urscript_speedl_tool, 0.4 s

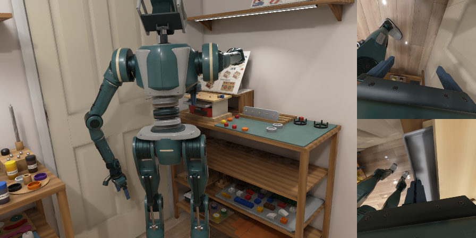R 74 410 1778, 0 100 -3, 73 2 68, 3. L -383 873 1505, 16 98 12, -62 0 79, 110. Base. Camera 1387, -2 28 96, 100 6 0

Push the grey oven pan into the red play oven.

speedl(in_tool([0.002, 0.031, 0.018, -0.21, 0.02, 0.01]), a=5) # right
rq_move(254) # right
speedl(in_tool([0.000, 0.000, 0.000, 0.00, 0.00, 0.00]), a=5) # left
rq_move(0) # left
set_base([0.000, 0.000, 0.000])
